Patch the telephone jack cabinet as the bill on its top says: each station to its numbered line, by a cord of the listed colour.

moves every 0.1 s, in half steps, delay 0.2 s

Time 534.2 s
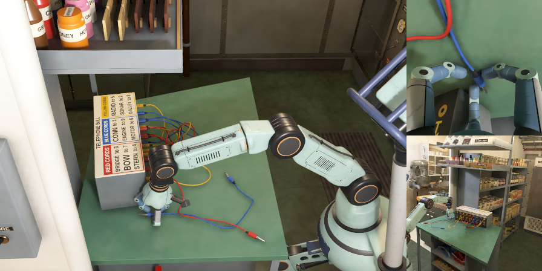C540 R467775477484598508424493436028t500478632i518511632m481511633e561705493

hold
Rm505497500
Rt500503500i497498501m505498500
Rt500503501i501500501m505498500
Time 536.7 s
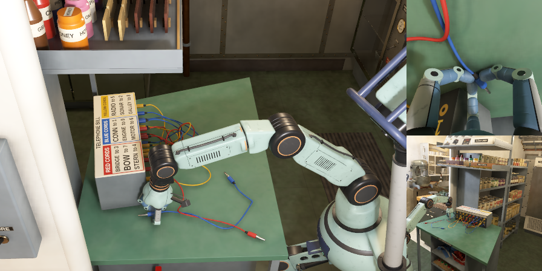C540 R467774477485598508423493437006t500492630i514510630m492501629e561704493

R574448469494530502500
R585464471496524499500t500507496i488491493m510498494
R576484494498500494500i487491492m511498493
R554498521499474492500t500509494i486490490m512497491
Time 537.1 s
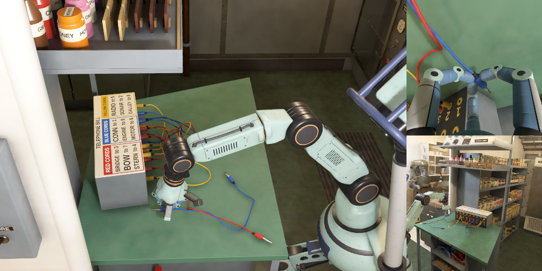C540 R480763472484598508413490452007t500492630i514510631m491501630e571695493

R512504545496468495500t500510493i484489489m514496490
R474504563492472501500i484488488m514496489
R463510579489480506500i485489490m513496491
R472516589491490510500t500507495i488491492m510498493
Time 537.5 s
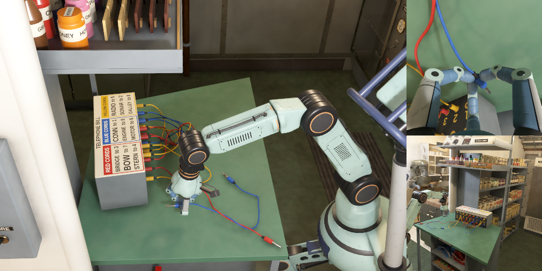C540 R488762478486599503421491440006t500492631i514510631m492501630e580687497

R485520588493496511500
R489524576498498511500
R480522550501500508500
R470516522501500504500
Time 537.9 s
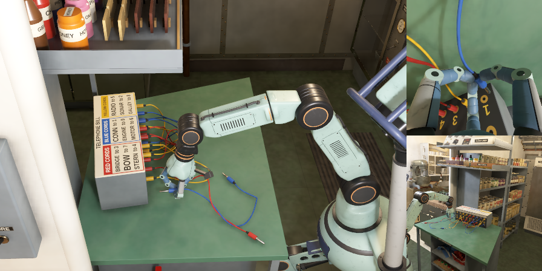C540 R482766496480598495427482435007t500492631i514510632m491501630e580687504

R472510504501500502500
R480506497
R490502497
hold
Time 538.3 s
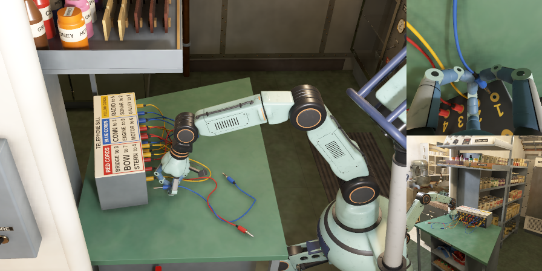C540 R476769500477597495427480435007t500492631i514510632m491501630e576689505

hold
hold
R489500498499500504500
R479500495498500507500
R479500495
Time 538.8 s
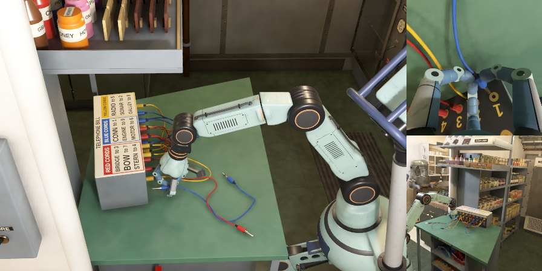C540 R475769500477597496427479435007t500492631i514510632m491501630e575690505

R483498495
R486498497
R489498498
hold
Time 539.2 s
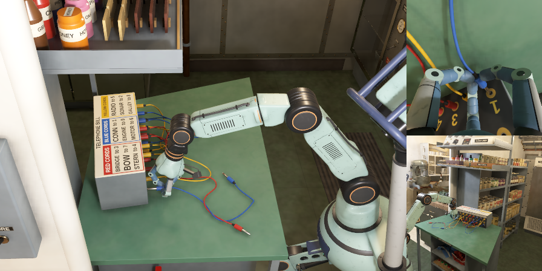C540 R471769499474596495428477435007t500492631i514510632m491501630e573691505

R498500501
R498500501
hold
hold
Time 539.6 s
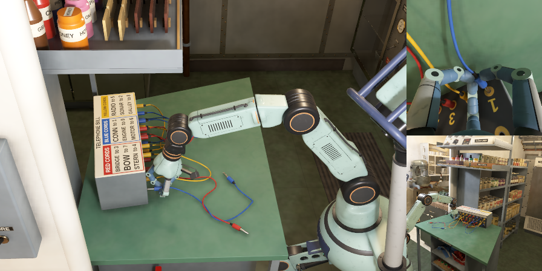C540 R470769499474596495428477435006t500492631i514510632m492501630e572692505

R500498500499500503500
R499494498499500504500
R497492499498500511500
R496494499496500518500
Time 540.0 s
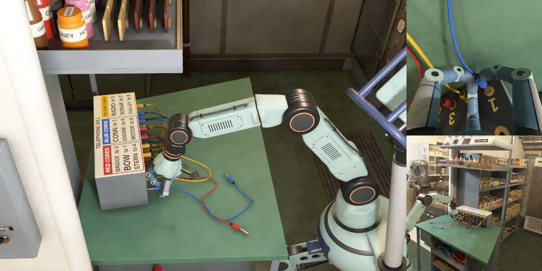C540 R470769499473596494428476435006t500492631i514510632m492501630e572692505

R496496499494500525500
R490498497494500530500
R490498497495500534500
R489498498495500534500t500509494i486490490m512498491
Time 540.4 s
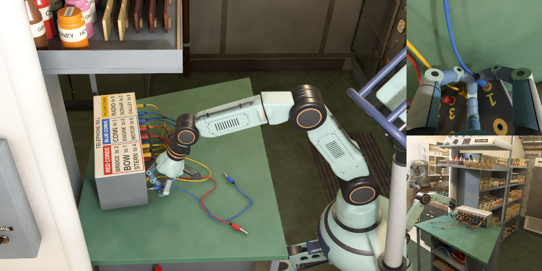C540 R469768498461592492432465435007t500492631i514510632m491501630e577688505

R489498498493500532500t500510493i484489488m514497490
R487500498494500530500t500511492i482488486m515496488
R489500500498500518500t500511493
hold
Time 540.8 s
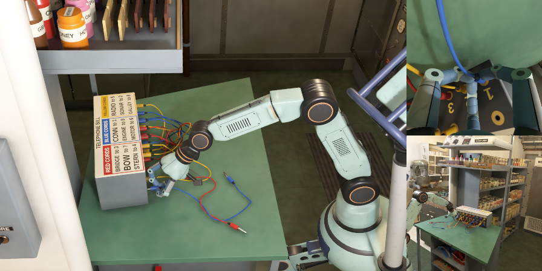C540 R466767498440579487443447438006t500492630i514510632m492500630e584684506

hold
R483498495499500503500
R476500494499500504500
R475500494499500504500
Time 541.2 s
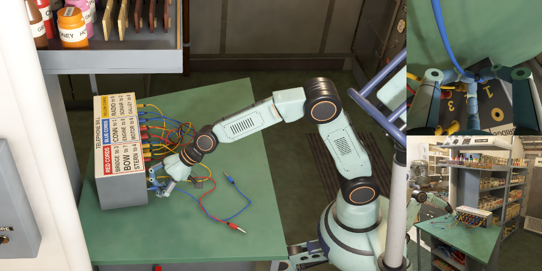C540 R466767498434574487447442438006t500492630i515509632m492500630e585683506

R479500495498500505500
R483500495
hold
hold
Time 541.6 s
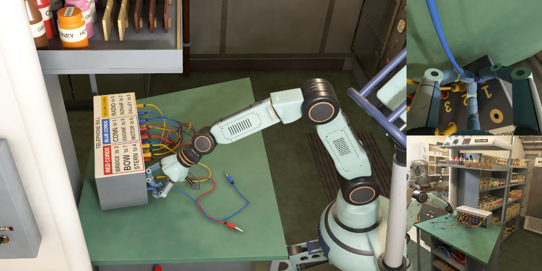C540 R463767497432572486449440439007t500492630i515509632m492499630e584684506

R493500498t500509495i486492490m511497492
R500500500t500503499i495497498m504499498
R502500499t500499500i501500500m499500500
R502500499t500497500i503501500m497501500
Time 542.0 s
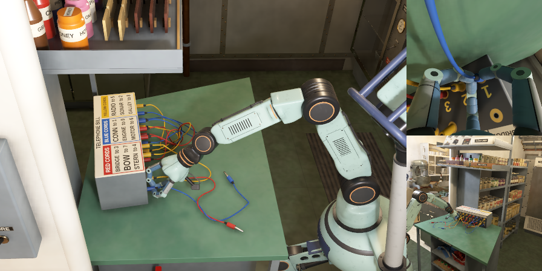C540 R463767497431571486449439439007t500492630i515509632m492499630e584684506

R509502501t500496499m497502499
R516502503
R518494504501500497500t500498500m498502500
R520486503502500493500t500497502i498499500m497504502
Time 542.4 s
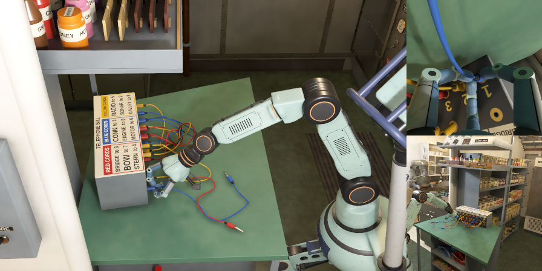C540 R464767497431571486449439439012t500489630i517510633m489500630e585683506

R522470503502500487500t500497502i497498500m497505502
R525454504503498480500t500497502m498505502
R525446504505498473500t500498501m499504502
R520444503506500470500
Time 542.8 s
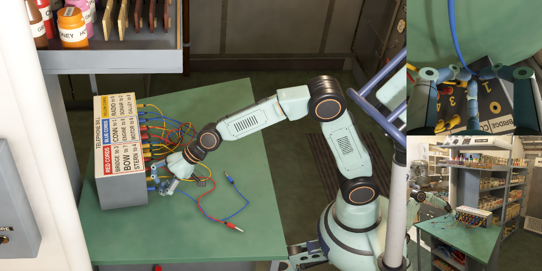C540 R469764498435575487446442438016t500485632i516509633m487504631e589681506

R514454503504500477500
R510470503503500484500
R504486501501500491500
hold
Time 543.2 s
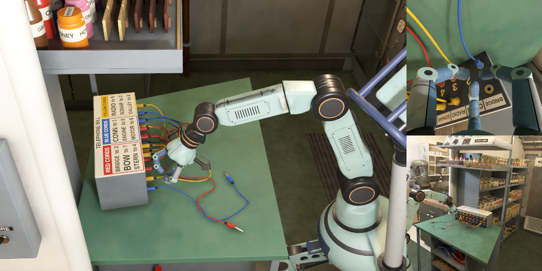C540 R474753499450586490437456436017t500483632i515508632m486508633e590680506

hold
R500500500
R502500499500498500500t500495500i504503500m495503500
R509502495501488497500
R517504488501474496500i504502500
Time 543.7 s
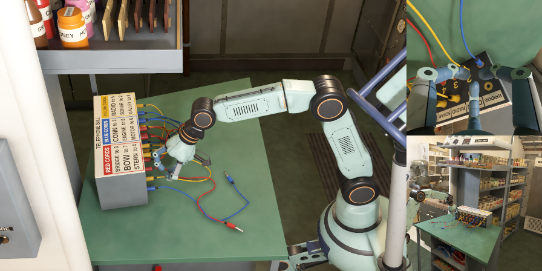C540 R474751499454588490436459436017t500483632i515508632m486508633e590681506

R528508477502452493500
R542510470505434492500
R548512463507424489500
R552512460507420489500
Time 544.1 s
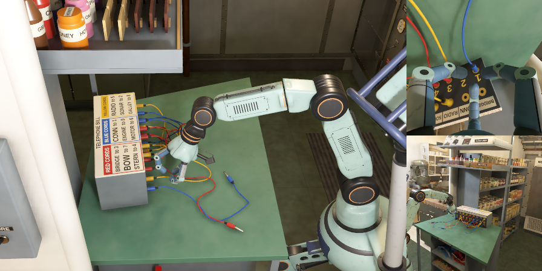C540 R478752496459590482449462423027t500478632i519511633m481511633e590681506

R553514458507416491500
R553514458510416492500
R553514459511416494500
R553514459511418496500
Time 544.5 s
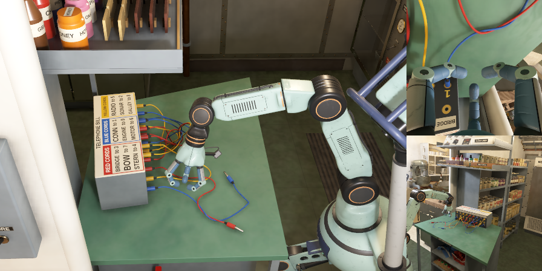C540 R490755487481593469499469405028t500478632i519511633m481511633e589681506

R553514459512418498500
R555514457511418500500
R557514458511418502500
R557512458512418504500
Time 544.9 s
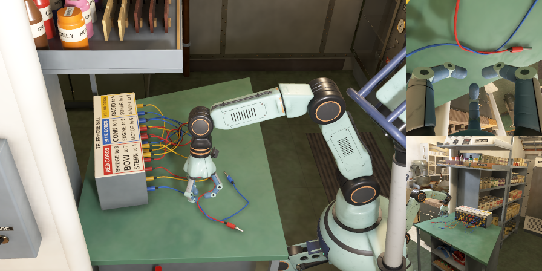C540 R503758479502596473555477420028t500478632i519511633m481511633e587682504

R554512461510422505500
R551514465508426505500
R537508474504446505500
R524504483501466504500
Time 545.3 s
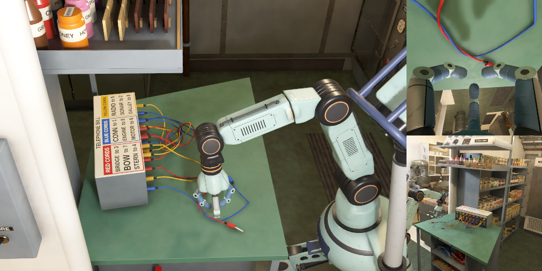C540 R516761470512598486593484466028t500478632i519511633m481511633e591680501

R512504491501484502500
hold
R498500501500500500500
R498498501
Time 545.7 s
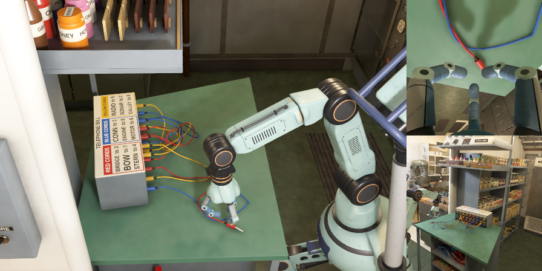C540 R522762466512599492599488494028t500478632i519511633m481511633e594679500

R500500500
R503510501500502500500
R504524501500504500500
R507538502500508500500
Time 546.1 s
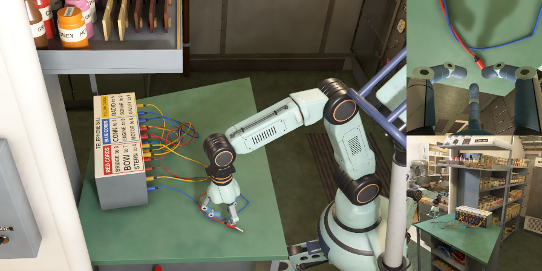C540 R522762466512599492599488494028t500478632i519511633m481511633e594679500

R507548502500508500500
R504544501500506500500
R502534499
R502520499
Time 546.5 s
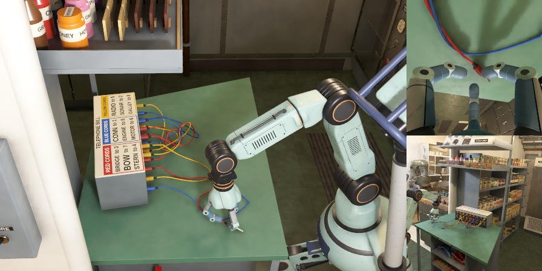C540 R523770466511599492599488490028t500478632i519511633m481511633e593679500

R500510500
R500504500
hold
Rt500499501
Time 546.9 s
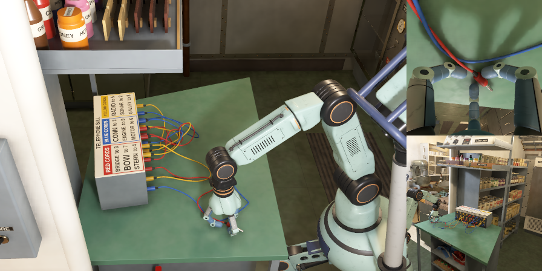C540 R523775466511599492599488489028t500478632i519511633m481511633e592680500

hold
Rt500504501i496498500m505498500
R500504500
Rt500504501i496498500m505497500
R502504499t500503501i496498500m504497500
Rt500503501i499500500m504497500
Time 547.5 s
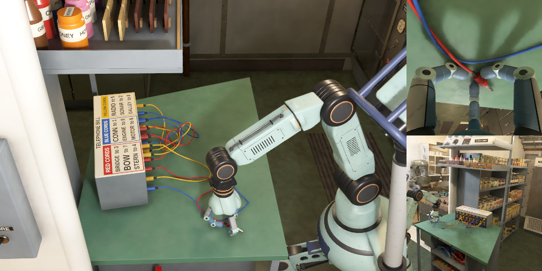C540 R523775466511599492599488489022t500482632i517510633m484510633e592680500

Rt500503501m500500499
Rt500503500m500501499
Rt500504500
hold
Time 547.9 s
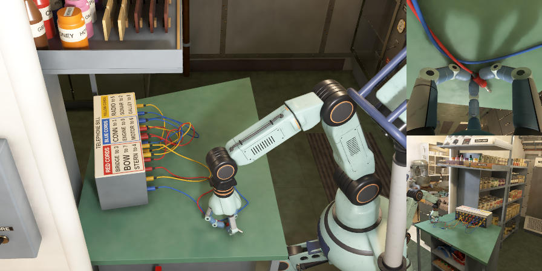C540 R523775466511599492599488489016t500486632i516509633m487507633e592680500

Rt500499501
Rt500503498i492495496m507496496
Rt500508494i486491490m514492490
Rt500511492i482489486m517490487
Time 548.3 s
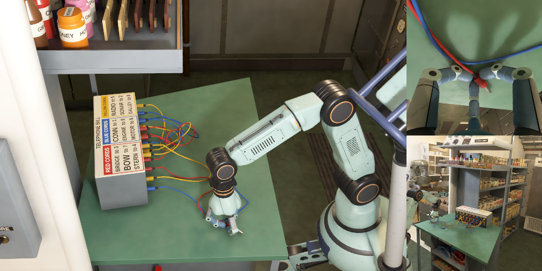C540 R523775466511599492599488489015t500489632i516510633m486508632e592680500

R500498500t500511493m516493488
R498484501500502500500i483489487m514496490
R494466502500508500500
R485446505500526500500i483487487m514498491
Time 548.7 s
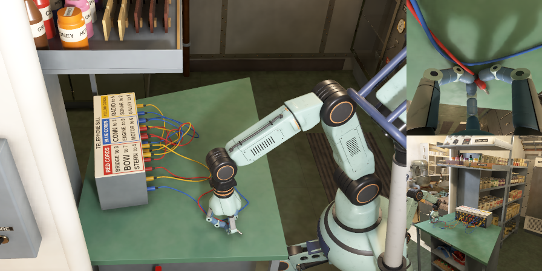C540 R523776466511599492599488489007t500492629i513510631m490500629e592680499

R473432508500546500500t500509494
R461430510500562500500
R452434515500574500500
R446444528500580500500
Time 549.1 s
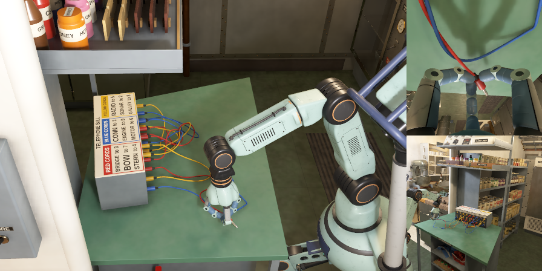C540 R520765467509599490594488470006t500493630i512510632m491500629e594679501

R441454536500580500500
R437462544500582500500
R435470551500582500500
R438478552500580500500
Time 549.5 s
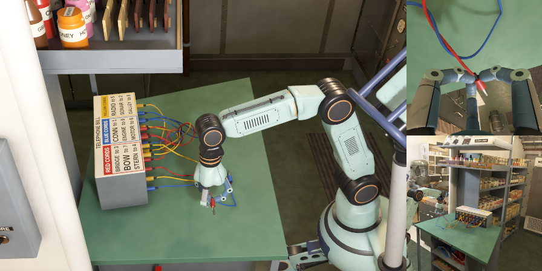C540 R508752472502599486562488422006t500493630i512510632m491500629e591680501

R442484553498582501500
R455498552495582504500
R464510553493580509500
R470516553493580511500
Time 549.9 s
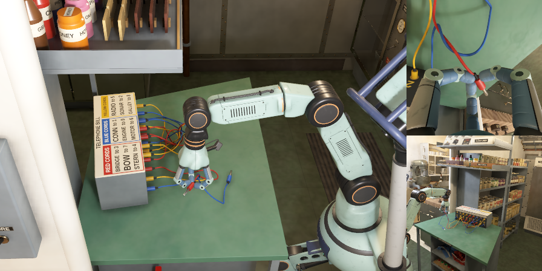C540 R494746484494599486505487401006t500493630i512510632m491500629e585683503

R472518551493578511500
R469518543496570512500
R466518536497560510500
R463516520498540507500
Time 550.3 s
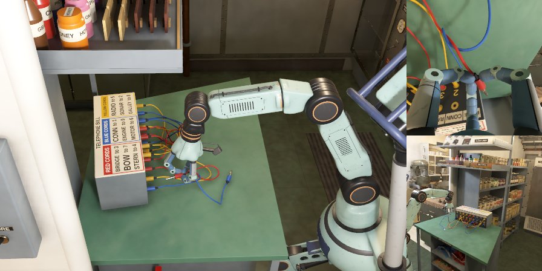C540 R486749495479597489449480417006t500493630i512510632m491500629e586682505

R460512506499520504500
R469508496501506502500
R480506497
R491502499
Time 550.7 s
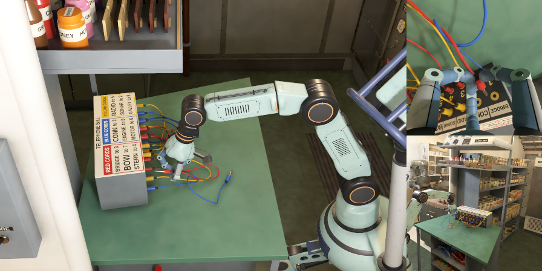C540 R478753500472596495427475437006t500493630i512510632m491500629e583685506

hold
R500500500
hold
hold
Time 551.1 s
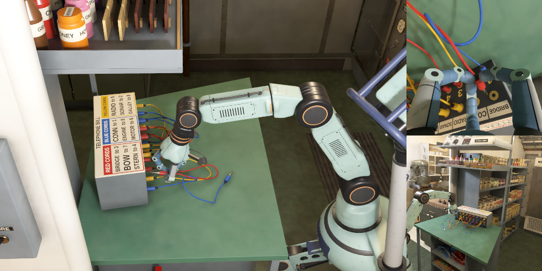C540 R475753500471596495426475437006t500493630i512510632m491500629e580686505

R497500499501492497500
R497498499501484496500
R496500499502480493500
R497500499502482493500
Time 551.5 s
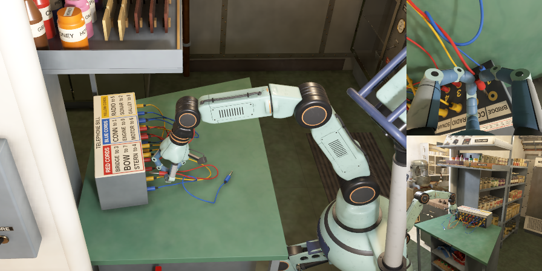C540 R475753499473596495429476434006t500493630i512510632m491500629e579687505

R497500497501488496500
hold
hold
hold
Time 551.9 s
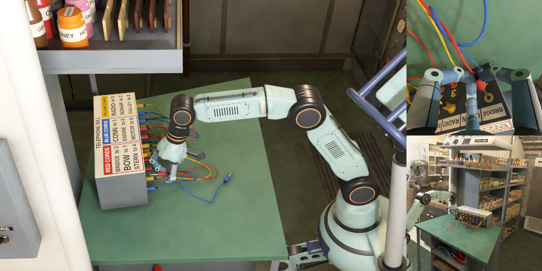C540 R475753499477597493436479426006t500493630i512510632m491500629e576689506

R498500501
R494500500501500502500
R489498498
R488498496
R489498498
R489498500
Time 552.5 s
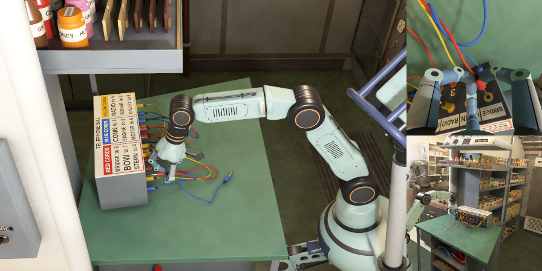C540 R473753499476597493436479426006t500493630i512510632m491500629e575690505

R493498498
hold
R500500500
hold
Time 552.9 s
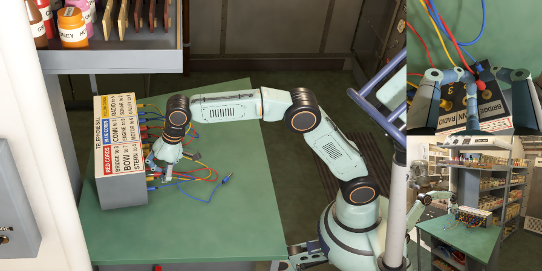C540 R471753498477597493436479426006t500493630i512510632m491500629e573691505

hold
R498496501498500501500
R498492501498500505500
R498492501498500511500
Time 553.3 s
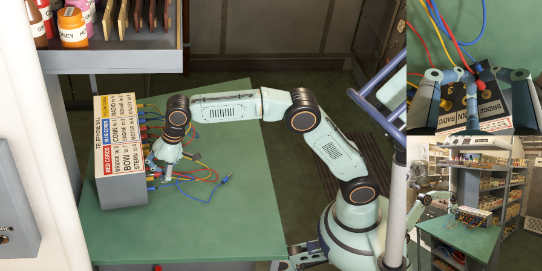C540 R471753498476597493436479426006t500493630i512510632m491500629e573691505

R497492499495500517500
R495494498492500524500
R491498499490500531500i483486486m515497490
R491498499489500534500
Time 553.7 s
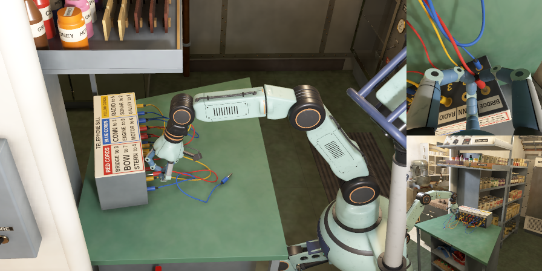C540 R470751498469595490438472427006t500493630i512511632m491499629e577689506

R491498499489500534500
R490500497490500531500t500510494i483486486
R490500497491500529500
R492498501496500518500i483486486m515498489
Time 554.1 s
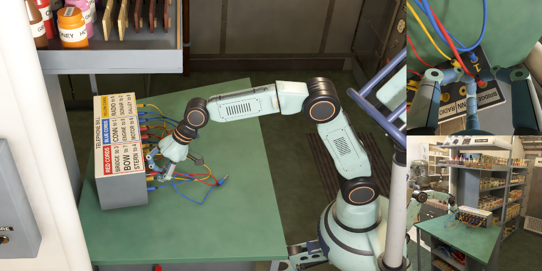C540 R468751497448584483447452430006t500493630i512511632m491499630e586682507

Rt500511493i483486486
Rm515498489
hold
R493498498
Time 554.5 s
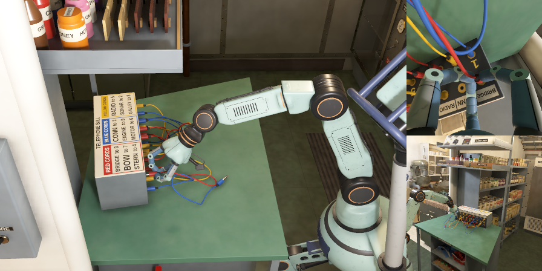C540 R467751497437575480454443432006t500492631i512511632m491498630e590680507

R486498497499502503500
R480500497498502505500
R477500496
R480500497499500503500
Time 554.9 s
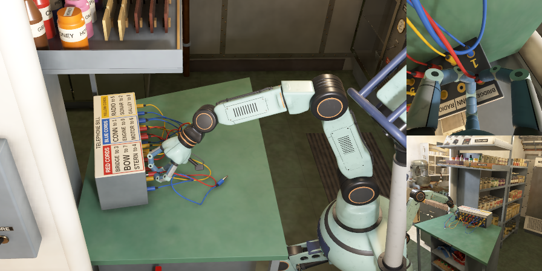C540 R466751497436574480454442432005t500492631i512510632m492498630e590681507

R484500497
hold
hold
R496500499t500510493i484487487m512497490
